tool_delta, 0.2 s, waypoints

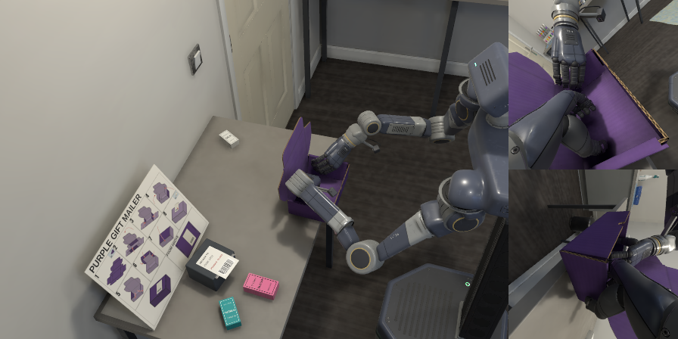R 102 1467 1345, -68 64 36, -36 13 -92, 20, tips 15 33 123, 21 72 125, 4 65 125, -13 66 122, -28 68 109. L 61 1489 1202, -5 100 1, -34 -1 -94, 61, tips 15 -9 125, 21 -85 126, 4 -85 125, -12 -84 121, -28 -87 109. Base. Camera 2377, -7 74 67, 100 9 0

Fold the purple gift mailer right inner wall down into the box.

R500498500493500509482t502517494i500492499m500493498r500501500l500501500 L500499515495500500507t500500500i499487498m500500500r500500500l500500500 B500500500
